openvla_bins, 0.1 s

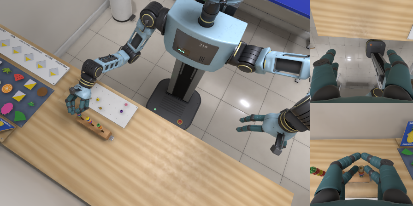R -379 36 924, -46 86 21, -86 -49 14, 0, tips 19 -8 130, 19 7 129, -19 14 132, -19 -14 132. L 349 102 654, -6 37 93, -88 -45 12, 112, tips 19 66 131, 19 -66 131, -19 -66 131, -19 66 131. Base. Camera 1078, 6 -37 -93

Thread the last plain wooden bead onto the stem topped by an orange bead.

128 128 128 128 128 128 0 128 130 127 128 125 126 128 126 126 128 131 126 128 128 128 128 128 128 255 128 128 128 128 128 128 128 128 128 128 128 128 128 128 128
